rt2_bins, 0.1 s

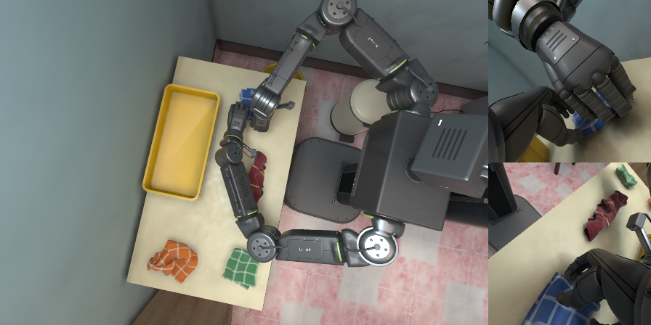R 444 -100 37, 3 -50 -87, -5 87 -50, 28, tips 13 19 104, 18 59 106, 4 60 105, -11 60 102, -23 62 92. L 522 -96 37, 3 -50 -87, -5 86 -50, 28, tips 13 -19 105, 18 -60 105, 3 -60 105, -11 -60 102, -23 -62 92. Base. Camera 452 147 995, 2 -7 -100, -96 -27 0

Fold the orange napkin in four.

0 128 132 130 130 128 128 164 128 128 128 128 128 128 128 128 128 128 128 128 128 128 128 128 131 130 130 128 128 166 128 128 128 128 128 128 128 128 128 128 128 128 128 128 128 128 128 128
